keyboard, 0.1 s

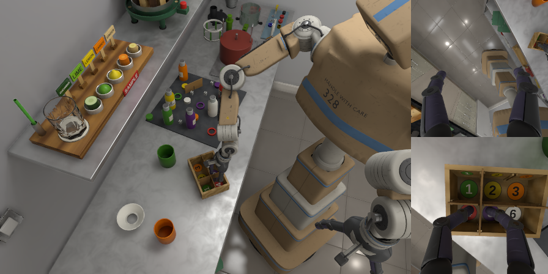R 23 1197 602, -27 96 -10, -37 -1 93, 21, tips 0 -19 146, 0 19 146. L 305 692 156, 0 100 0, -56 0 83, 126, tips 0 75 146, 0 -74 147. Base. Camera 1260, -1 83 56, 100 1 0

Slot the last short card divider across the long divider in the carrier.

R> r2 x1
